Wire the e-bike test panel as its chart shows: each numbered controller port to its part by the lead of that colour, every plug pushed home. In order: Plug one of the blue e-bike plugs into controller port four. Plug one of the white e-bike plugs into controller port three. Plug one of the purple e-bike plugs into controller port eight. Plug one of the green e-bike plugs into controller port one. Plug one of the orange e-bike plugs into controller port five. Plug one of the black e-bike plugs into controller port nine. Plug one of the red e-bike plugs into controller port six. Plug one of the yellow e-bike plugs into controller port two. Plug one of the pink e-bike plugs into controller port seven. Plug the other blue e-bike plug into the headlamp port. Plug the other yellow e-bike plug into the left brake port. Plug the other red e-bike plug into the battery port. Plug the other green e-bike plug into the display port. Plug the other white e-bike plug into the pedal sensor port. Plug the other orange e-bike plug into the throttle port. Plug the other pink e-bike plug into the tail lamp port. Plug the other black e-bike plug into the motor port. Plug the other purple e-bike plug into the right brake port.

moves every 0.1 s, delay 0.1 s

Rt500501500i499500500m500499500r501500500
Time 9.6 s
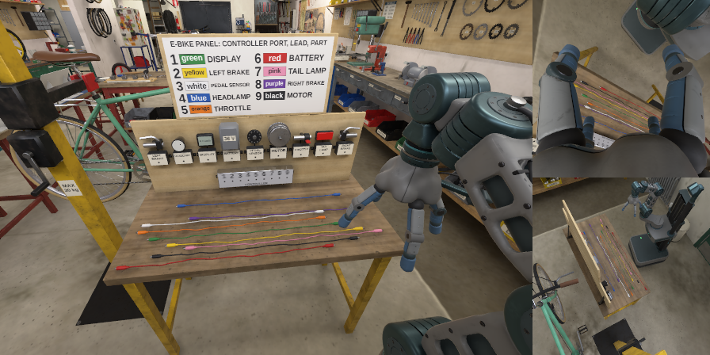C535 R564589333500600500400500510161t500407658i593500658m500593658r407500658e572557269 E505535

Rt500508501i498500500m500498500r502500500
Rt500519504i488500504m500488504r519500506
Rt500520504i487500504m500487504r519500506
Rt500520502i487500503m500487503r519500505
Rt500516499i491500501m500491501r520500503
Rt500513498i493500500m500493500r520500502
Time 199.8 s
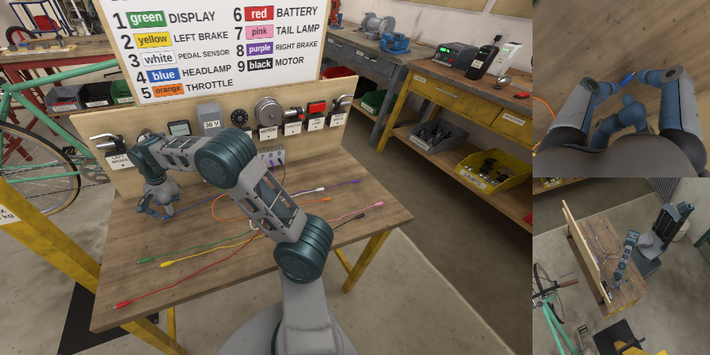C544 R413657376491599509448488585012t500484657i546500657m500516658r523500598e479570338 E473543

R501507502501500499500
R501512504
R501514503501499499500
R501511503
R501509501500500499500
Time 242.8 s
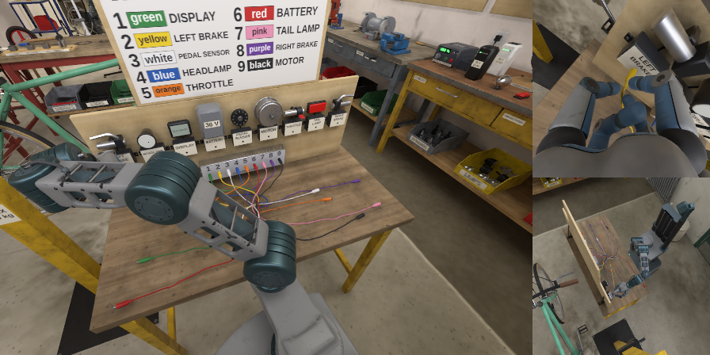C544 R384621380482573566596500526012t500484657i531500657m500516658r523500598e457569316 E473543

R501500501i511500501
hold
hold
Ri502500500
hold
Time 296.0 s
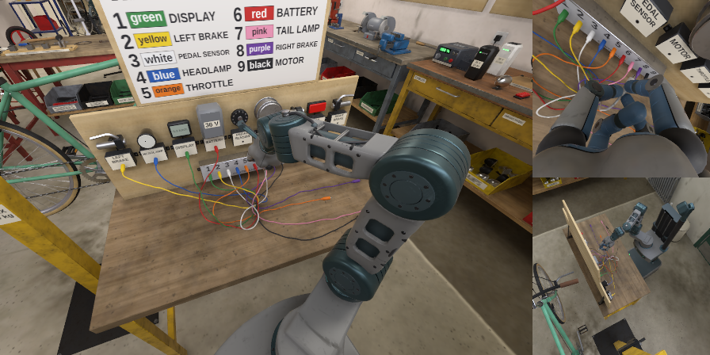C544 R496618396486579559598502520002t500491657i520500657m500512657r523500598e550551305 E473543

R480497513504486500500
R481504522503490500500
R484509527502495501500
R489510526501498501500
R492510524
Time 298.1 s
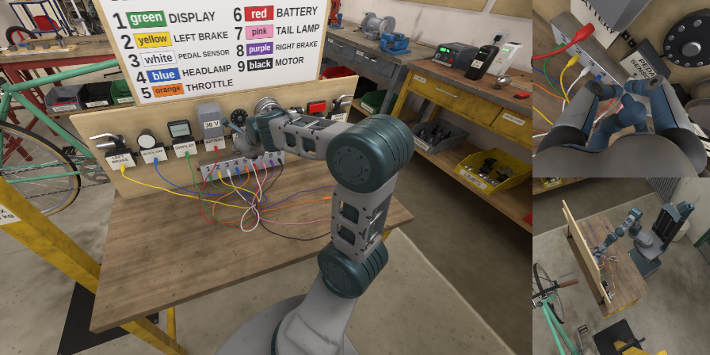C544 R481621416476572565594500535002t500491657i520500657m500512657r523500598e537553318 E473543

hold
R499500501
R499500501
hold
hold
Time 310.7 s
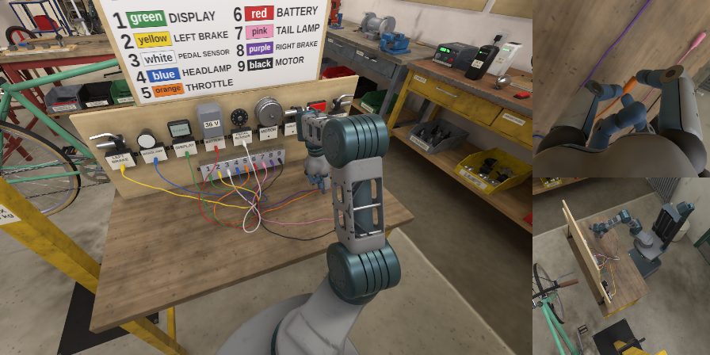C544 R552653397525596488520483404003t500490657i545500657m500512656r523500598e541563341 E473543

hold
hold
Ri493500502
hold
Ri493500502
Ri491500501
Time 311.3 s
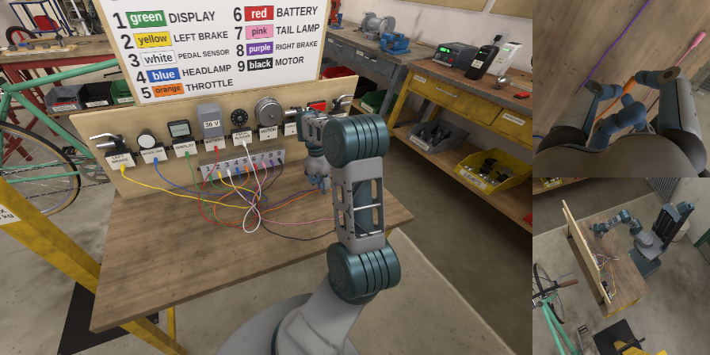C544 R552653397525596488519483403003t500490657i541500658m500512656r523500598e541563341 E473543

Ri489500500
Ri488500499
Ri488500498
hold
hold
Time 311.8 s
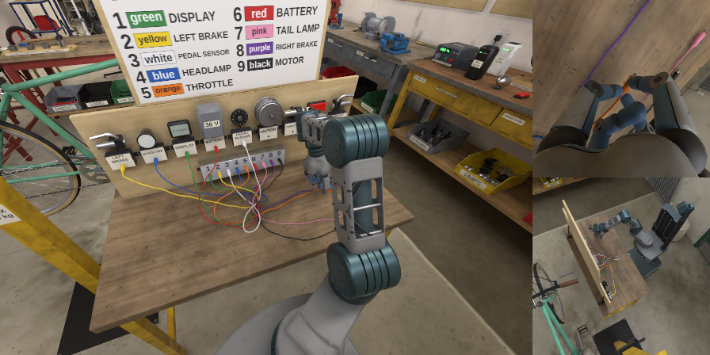C544 R552654397525596488519483403003t500490657i528500659m500512656r523500598e541563341 E473543

hold
R497489502500499500500i496500499
R494477504500497499500i496500499
R491473505499492497500i496500499
R490476506499487495500
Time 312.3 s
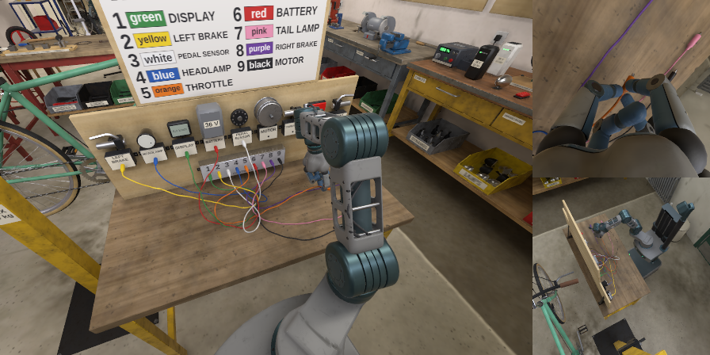C544 R551649398526596489521483404003t500490657i522500658m500512656r523500598e540562340 E473543

R491482505499483494500
R493486505499482494500i500500499
R494488504499482494500
R494489505500482493500
R494489505501482493500
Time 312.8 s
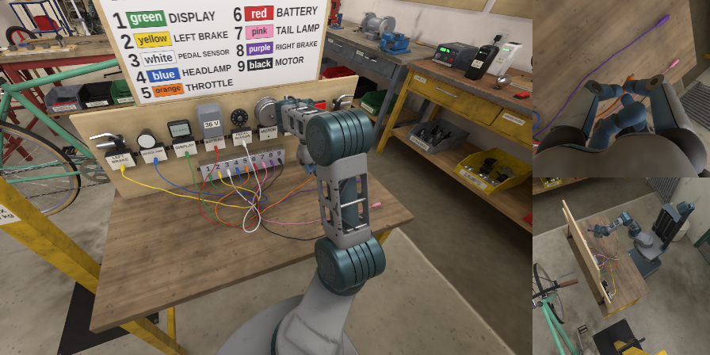C544 R548639401536593497546479414003t500490657i521500657m500512656r523500598e532560340 E473543

R494489504501482494500
R494489504501482494500i501500501
R494489504502482494500i500500501
R494489504502482494500
R496489504502482495500i500500501
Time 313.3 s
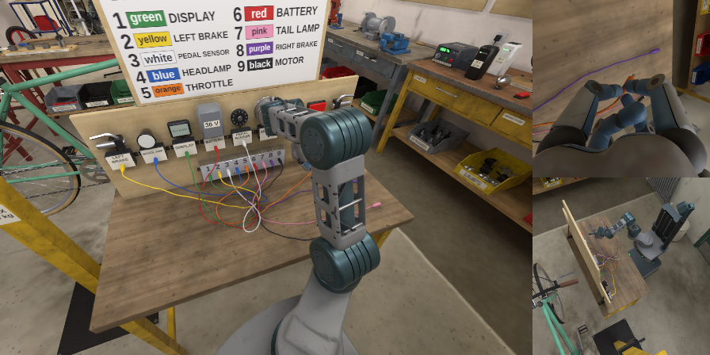C544 R545633404545588513569474433003t500490657i522500657m500512656r523500598e529557334 E473543

R495489504502482495500
R495489504503482495500i501500500
R495489504503482495500
R496490504504482496500
R496490504504482496500
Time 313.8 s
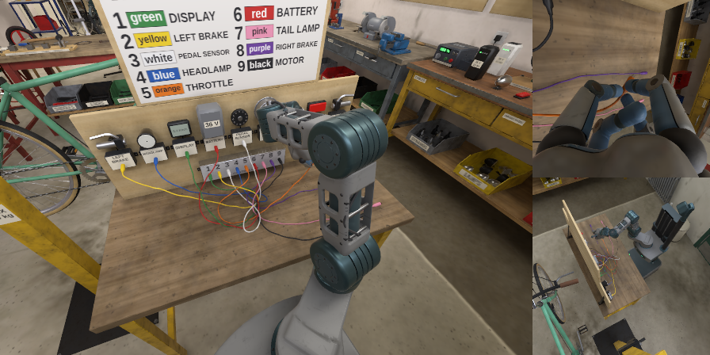C544 R542627406546583532585469457003t500490657i522500658m500512656r523500598e532554326 E473543

R496489503504482496500
R496489504504482497500
R496489504504482497500
R496489504504482497500
R496489504505482498500
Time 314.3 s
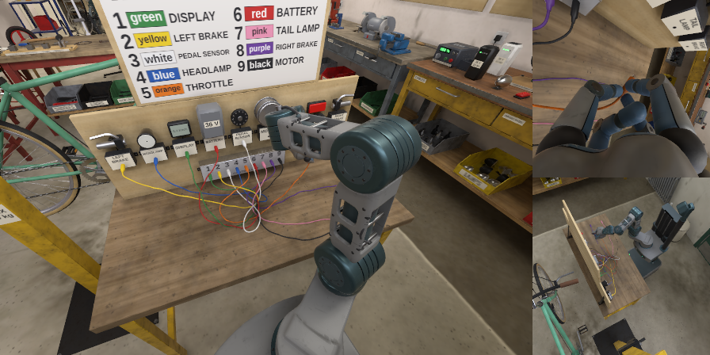C544 R540622409538577552592465485003t500490657i522500657m500512656r523500598e540552316 E473543

R497489504505482498500
R498490504505482498500
R497491506505482498500
R496492509505483498500
R493498517504486497500
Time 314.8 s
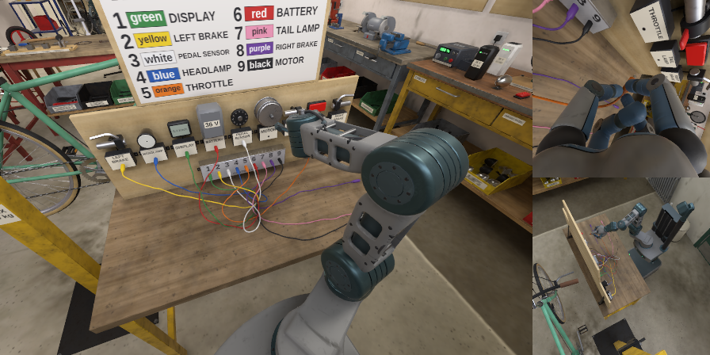C544 R538616412521570568591461512003t500490657i522500658m500512656r523500598e549551306 E473543

R490505525503490496500
R489510528502495495500
R490511526502498496500e486503528
R491511523502500496500e487505526
R493510519502500496500
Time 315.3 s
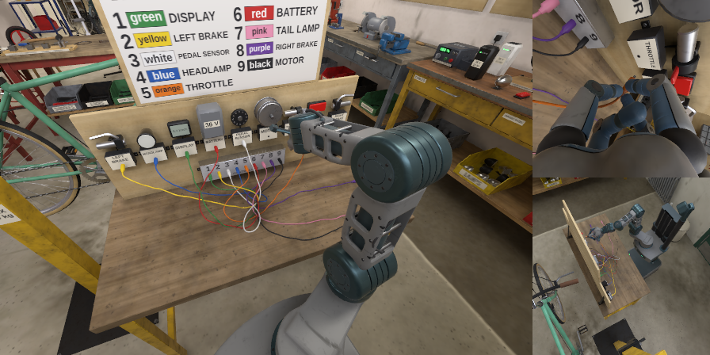C544 R533618424515565574585453524003t500490657i522500658m500512656r523500598e545552313 E473543

R494506512
hold
hold
hold
hold
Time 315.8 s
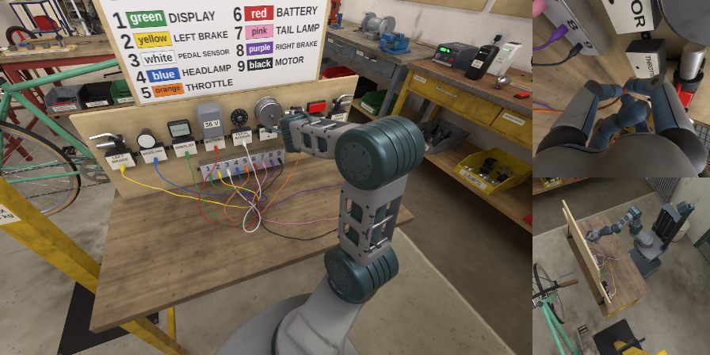C544 R531621429517563575583450523003t500490657i522500658m500512656r523500598e541553319 E473543

hold
hold
hold
R500499502499499500500
R499499504498498499500
R499500505497498499500
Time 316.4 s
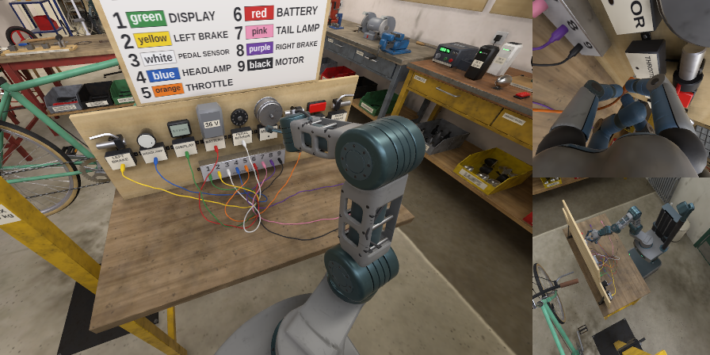C544 R531621430517564575583450524003t500490657i522500658m500512656r523500598e542553319 E473543

R498500505497497499500
R499499504497497499500
R500499504497498500500
R499499505498498500500
R498500505498498499500
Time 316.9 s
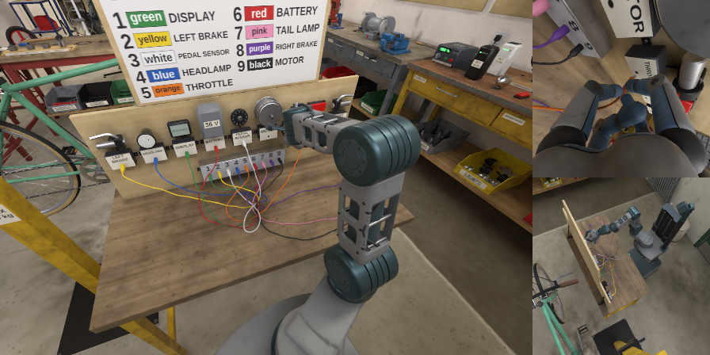C544 R530621432515568572581450530003t500490657i522500658m500512656r523500598e541554321 E473543

R498500504
R498500503
hold
hold
hold
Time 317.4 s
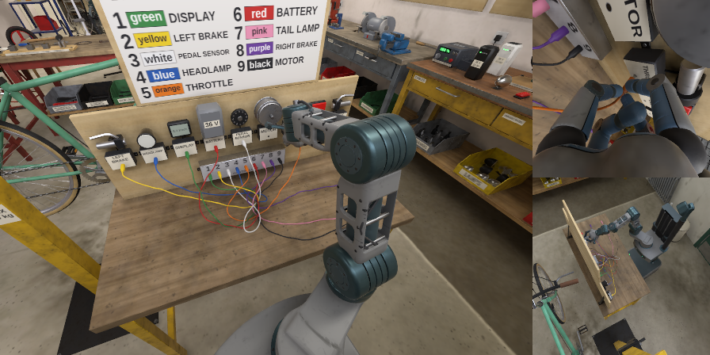C544 R529621434514569571580450532003t500490657i522500657m500512656r523500598e541554323 E473543

R500500501
hold
hold
hold
R498500503
R497500505i499500500
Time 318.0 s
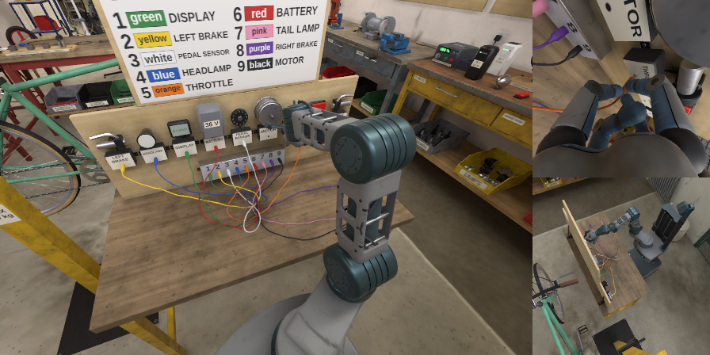C544 R530620434514569571580450532003t500490657i522500657m500512656r523500598e541554323 E473543

R497500506
R497500507
R496500509
R496501510i501500500m500498499
hold
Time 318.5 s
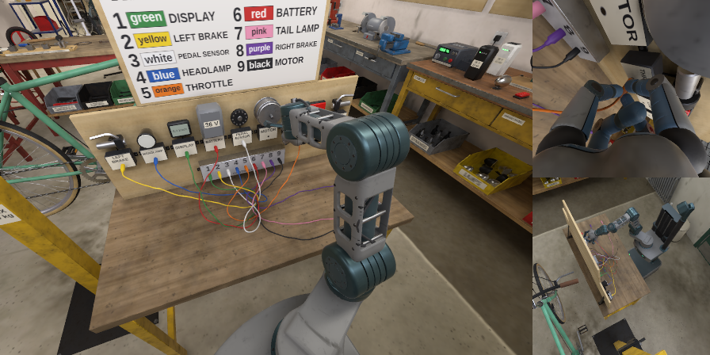C543 R529620436515569571581450532002t500491657i521500657m500512656r523500598e539555326 E473543

R497501507
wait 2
Ri500500501
hold
R498500504
R499500500
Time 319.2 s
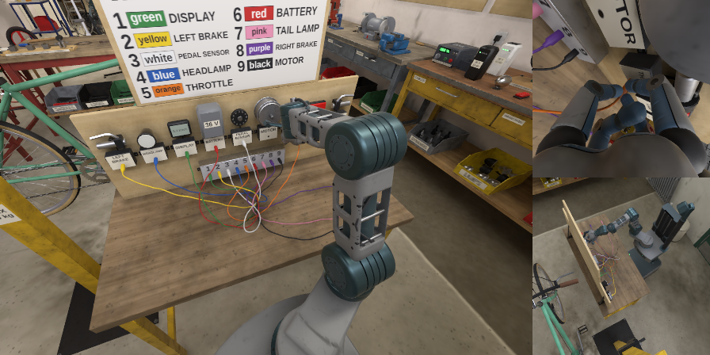C543 R528621437514569571581450532002t500490657i522500658m500512656r523500598e539555326 E473543

R500500497
R502500493i500500499
R503500491
R505500490
R505501491
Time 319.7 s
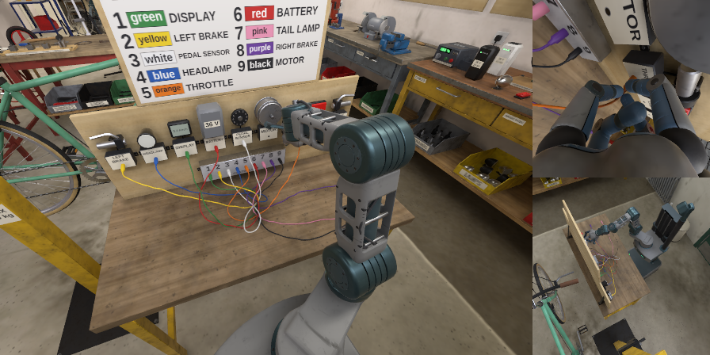C544 R529620434514568572580450532001t500492656i522500657m500511656r523500598e540554323 E473543

hold
R501500498
hold
hold
Rt500493501i508500499m500505502
hold
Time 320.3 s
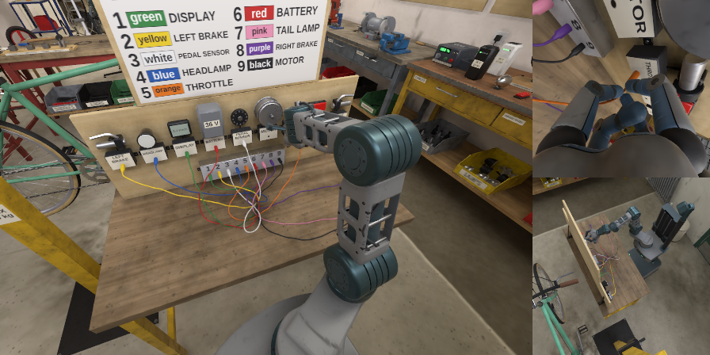C544 R530621432514568572580450532000t500492656i522500657m500510655r523500598e541554321 E473543

R499500500i509500499
Ri511500500
Rt500499500i512500501
Ri513500501
hold
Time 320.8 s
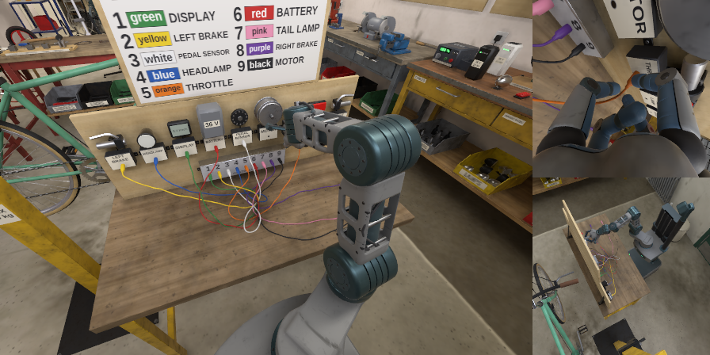C544 R530621432514569571580450532011t500485657i538500657m500515657r523500598e541554321 E473543

hold
Ri503500500
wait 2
R498491492500500501500
R496482483499501502500
R499477473496501505500
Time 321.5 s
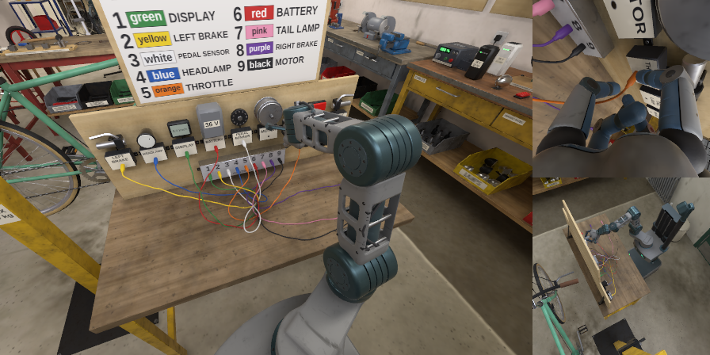C544 R530619430514569571581450532012t500484657i545500657m500515657r523500598e542553320 E473543

R504478467493502508500
R510482466491502511500
R512488467489503512500
R517495471489506511500
R521500475490510509500
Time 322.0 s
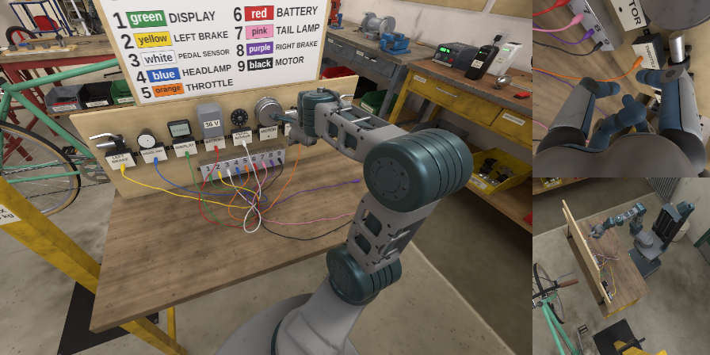C544 R532610414505578563588467534012t500484657i545500657m500515657r523500598e550551306 E473543

R523507482491514506500
R523512488492517503500
R524514492493519502500
R524514492494519502500
R524514492494519502500
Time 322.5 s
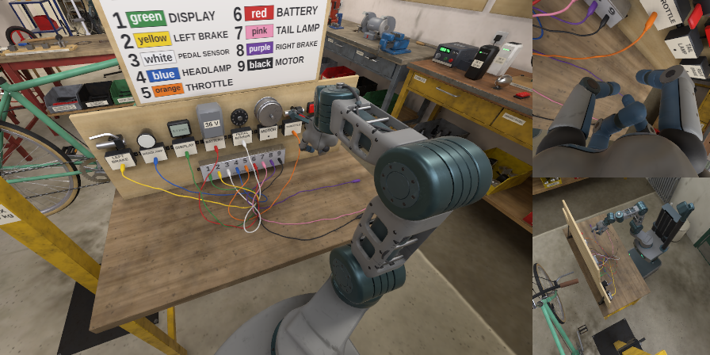C544 R543614405510587549597480514012t500484657i545500657m500515657r523500598e551551304 E473543

R524514492494519502500
R525514493495519502500
R525514492495518503500e503501511
R525514492495518503500
R525514492495518504500
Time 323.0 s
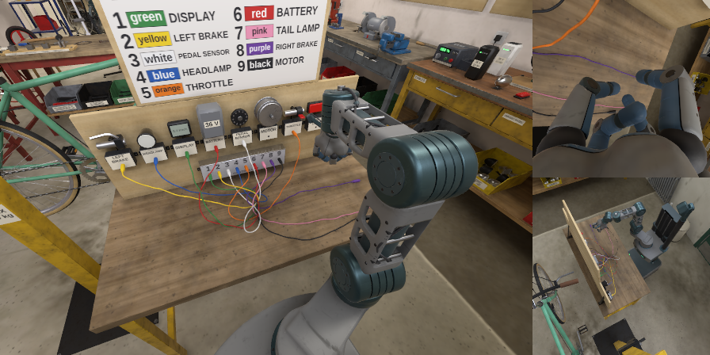C544 R557621400520592535597485482012t500484657i545500657m500515657r523500598e551552308 E473543

R525514493495519504500
R525515492496519504500
R526515492496518505500
R526514491496518505500
R526514492497518505500
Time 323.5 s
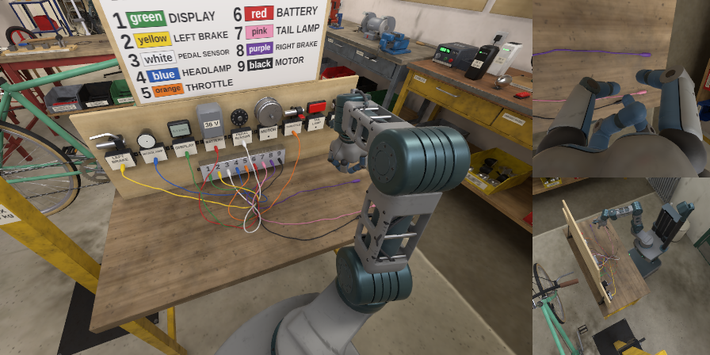C544 R570629396522596519587490451012t500484657i545500657m500515657r523500598e553553314 E473543

R525515492498518505500
R526515491498518506500
R527514491498518506500
R527514491498518506500
R527515491499518506500
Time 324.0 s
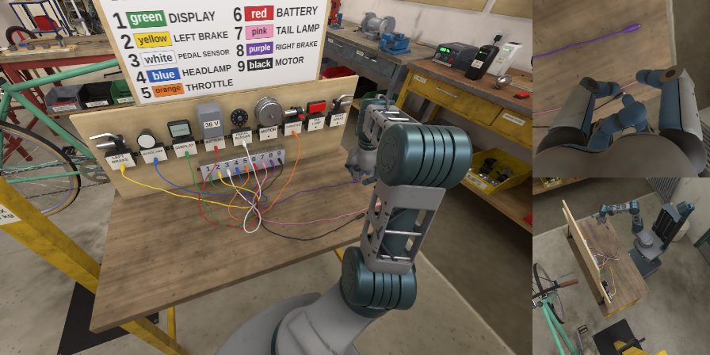C544 R584637391517598508567495426012t500484657i545500657m500515657r523500598e558555318 E473543

R527515491500518506500
R526517491500518506500
R521523493500514505500
R517529496500510504500
R510530498500506502500e513508507
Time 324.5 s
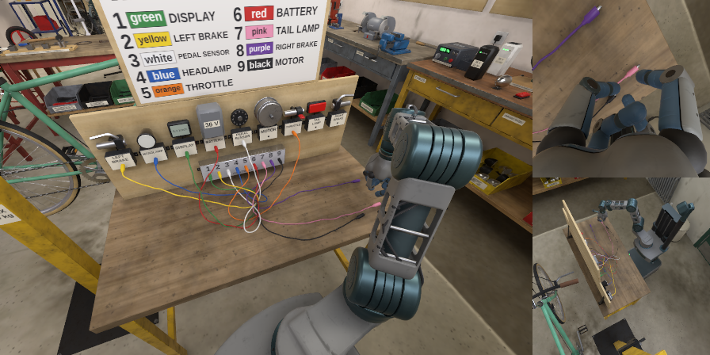C544 R597646386508600503541499409012t500484657i545500657m500515657r523500598e566557322 E473543

R504525499
R501514500
hold
R500501500
hold
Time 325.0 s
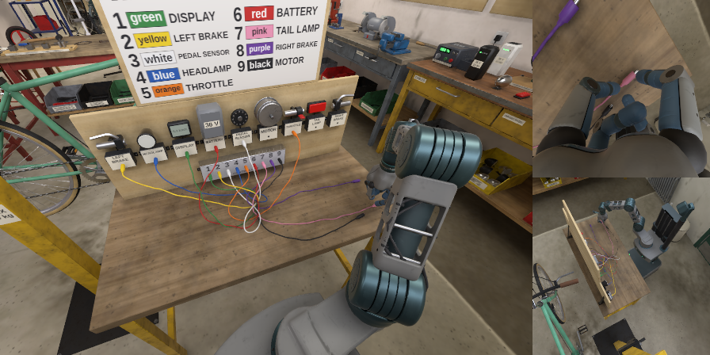C544 R600657386506600502536500407012t500484657i545500657m500515657r523500598e570560325 E473543

hold
R500501500498500500500
R500503501495500500500
R500504502493500500500
R500504502492500499500
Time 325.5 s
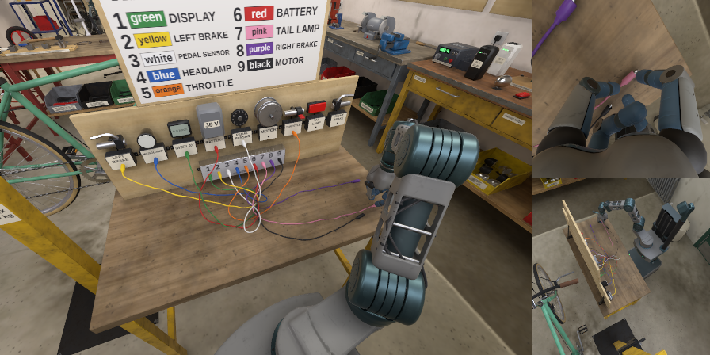C544 R600658386506600499536497407012t500484657i545500657m500515657r523500598e570561327 E473543

R501505501492500499500
R500506501492500500500
R501507501494500500500
R500508500496500500500
R500508499
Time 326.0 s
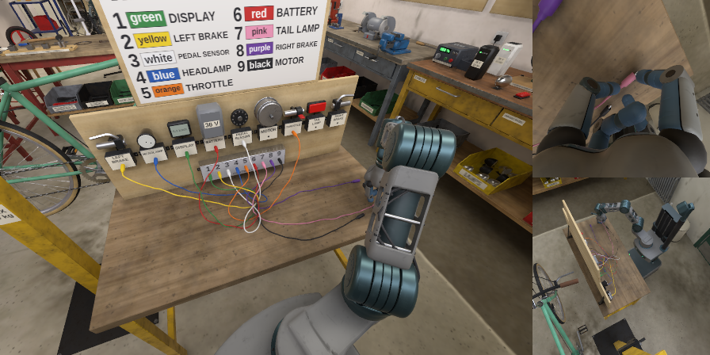C544 R600660386506599486536485408012t500484657i545500657m500515657r523500598e570566336 E473543

R500508500
R500505500
hold
hold
hold
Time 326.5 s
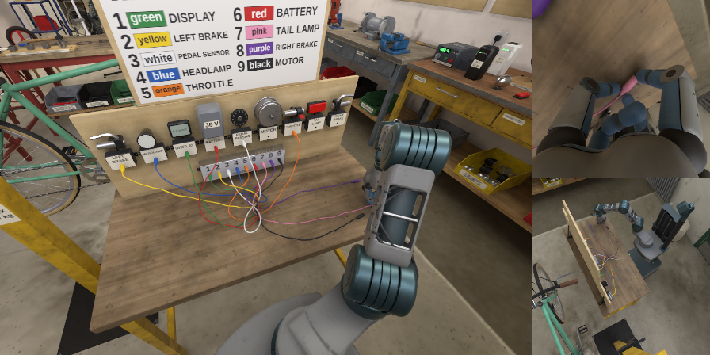C544 R600663386506599484536483408012t500484657i546500657m500515657r523500598e570567338 E473543

hold
hold
R500501500499500501500
hold
hold
R499500499500500501500
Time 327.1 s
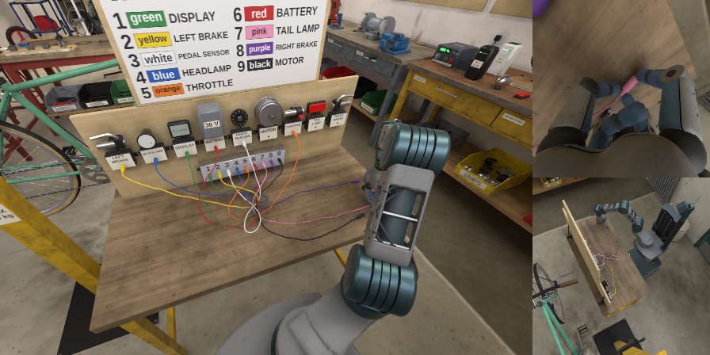C544 R600663386506598484536483408012t500484657i546500657m500515657r523500598e570567338 E473543

hold
hold
hold
R500501500
R500501500499500501500
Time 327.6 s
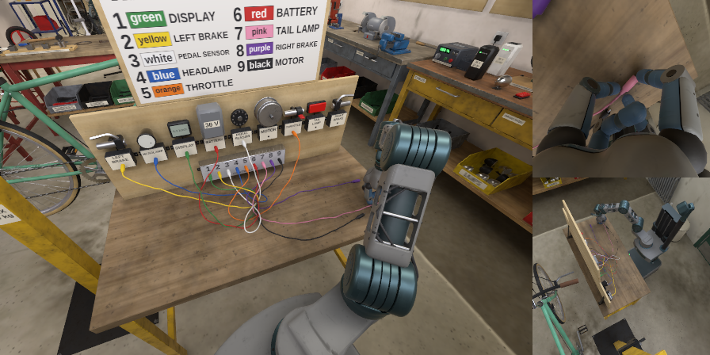C544 R600663386505599484536483408012t500484657i546500657m500515657r523500598e570567338 E473543

hold
hold
R500501500500500501500
hold
hold
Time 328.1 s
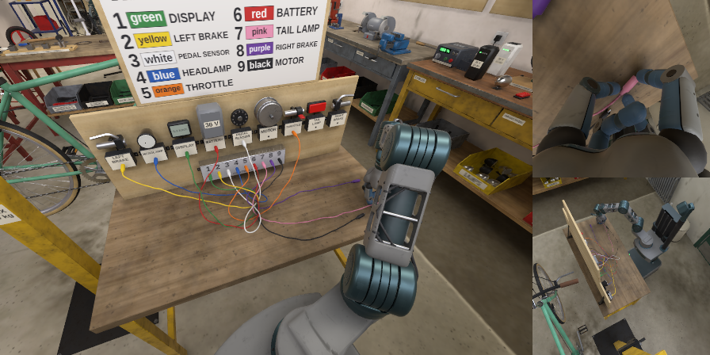C544 R600663386504599483536483408012t500484657i546500657m500515657r523500598e571567338 E473543

hold
Rt500502500m500498500
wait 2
Rt500502500m500497499
Rt500502500m500497499
Rt500502500m500497499
Rt500503500m500497499
Rt500503499m500497499
Rt500503499m500496498
Rt500504498
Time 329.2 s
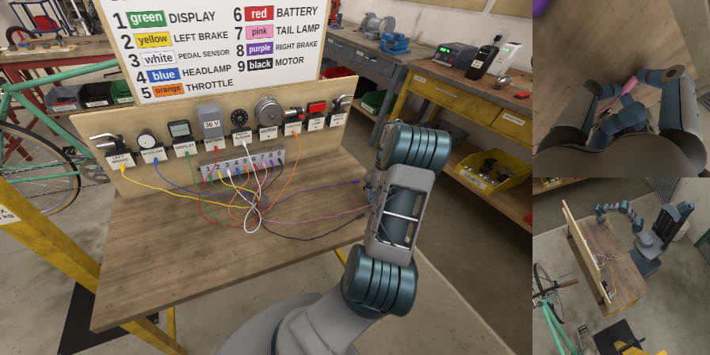C544 R600663386504599483536483408003t500489657i546500657m500511657r523500598e571567338 E473543

hold
hold
R499499500m500486493
R499497500
R499495500501500498500m500485492
R499492501502499495500m500484491
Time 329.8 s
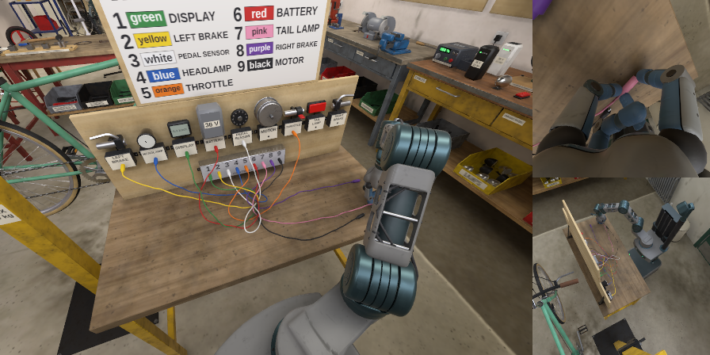C544 R600663386504599483536483408001t500488658i546500657m500509656r523500598e571567338 E473543

R498489502503499493500m500484490
R498487502503498491500m500484490
R498487502503498491500
R497487502503498491500
R498489501503499492500
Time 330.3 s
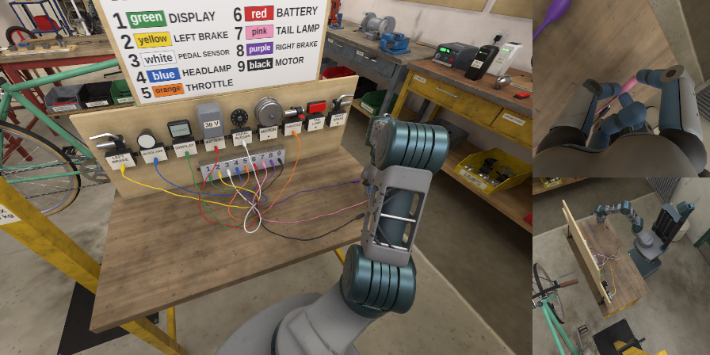C544 R600657387518598489536483408001t500487658i546500657m500507655r523500598e565563335 E473543

R499491500502499493500
R500495500501499496500
R500499501
hold
hold
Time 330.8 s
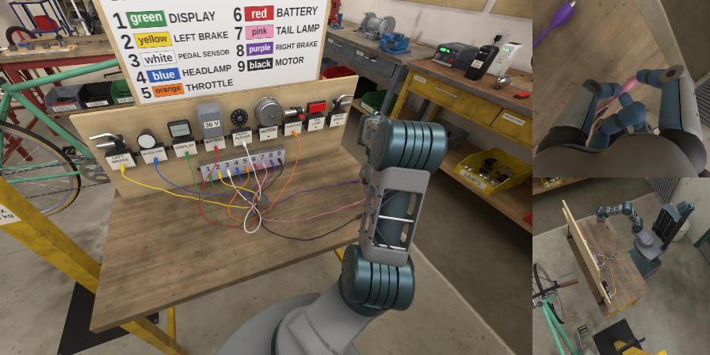C544 R600654387526596492536483408001t500487658i546500657m500507655r523500598e561561332 E473543

hold
Ri493500502m500494496
Rm500491494
Ri493500502m500488492
Ri493500502m500486490
Ri493500502m500484490
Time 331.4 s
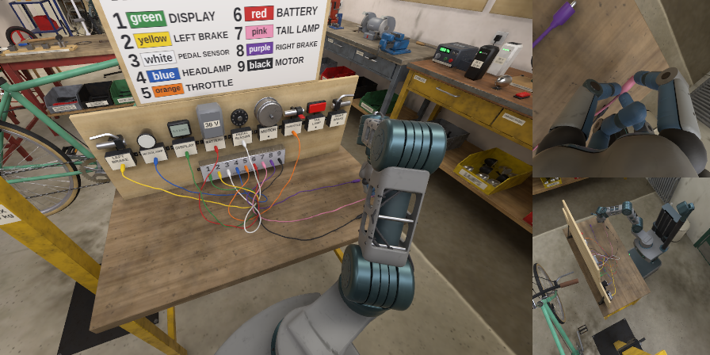C544 R600654387526596492536483408001t500487658i540500659m500507655r523500598e561561333 E473543

Ri493500501
Ri490500500m500484489
hold
hold
hold
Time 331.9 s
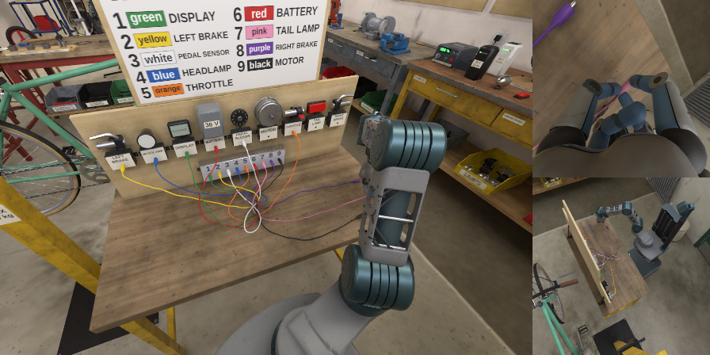C544 R600654387526596492536483408001t500486658i531500661m500506654r523500598e561561333 E473543

hold
hold
hold
hold
hold
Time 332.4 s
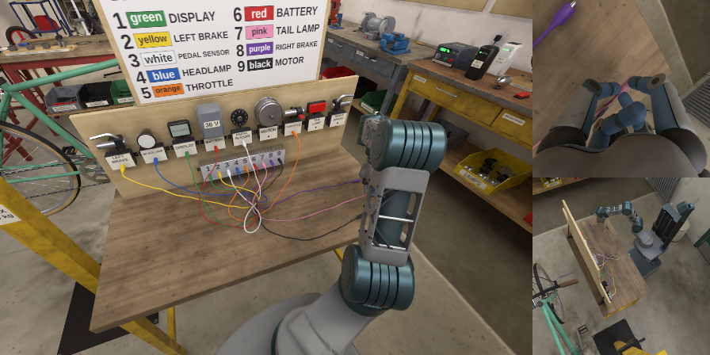C544 R600654387526596492536483408000t500486659i528500661m500505654r523500598e561561333 E473543

hold
hold
hold
hold
hold
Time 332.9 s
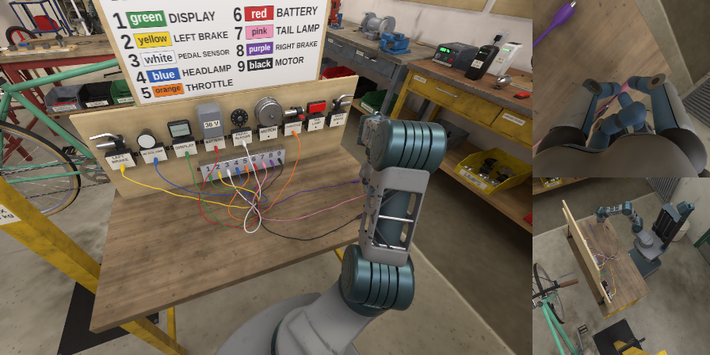C544 R600654387526596492536483408000t500486659i528500661m500505653r523500598e561561333 E473543

hold
hold
hold
hold
R496489501m500499500
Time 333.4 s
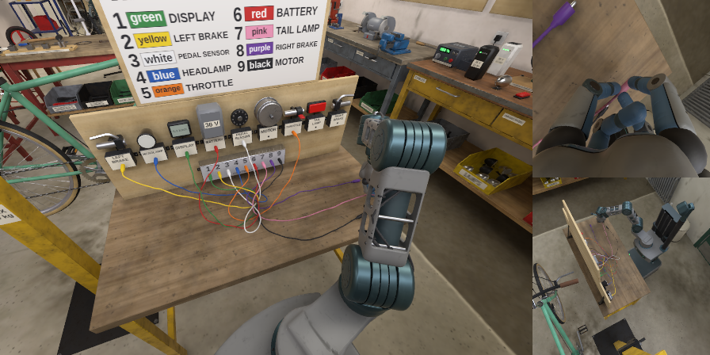C544 R600654387526596492536483408000t500486659i528500661m500505653r523500598e561561333 E473543

R492478503501498500500
R487473507502492498500
R485475510502486497500t500506497i497500499m500496498
R484480512503483497500i496500498
R486485512504482497500i495500498
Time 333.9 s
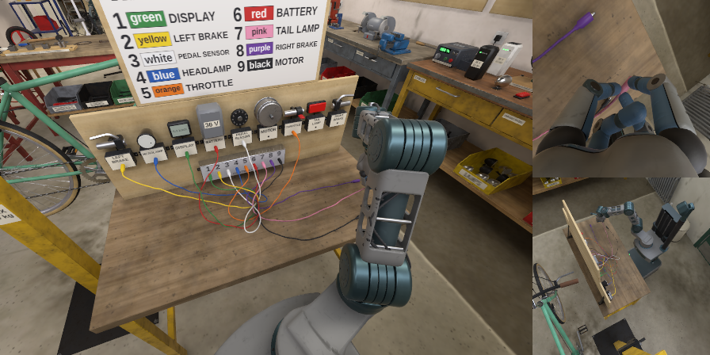C544 R595644390529596497545484412002t500487658i528500661m500507655r523500598e557558329 E473543

R487488511504482498500
R487488512504482498500e500497485
R486488512505482498500
R487488511505482498500
R486487512505482499500
